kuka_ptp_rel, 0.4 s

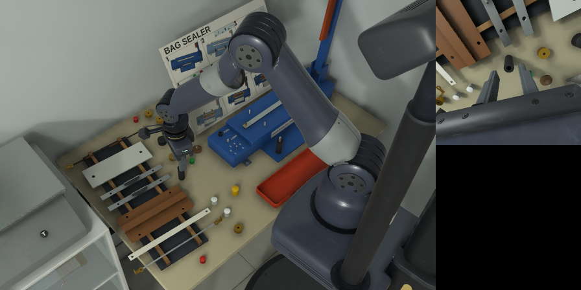R joints -19 49 87 0 44 -51, 501 151 81, -1 0 -100, 94 -35 0, 35. Torso joints 532. Base. Camera -176 714 1185, 44 -47 -76, -73 -68 0

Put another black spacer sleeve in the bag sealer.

PTP_REL {A1 0.02, A2 0.74, A3 -0.14, A4 0.01, A5 -0.61, A6 -0.02}
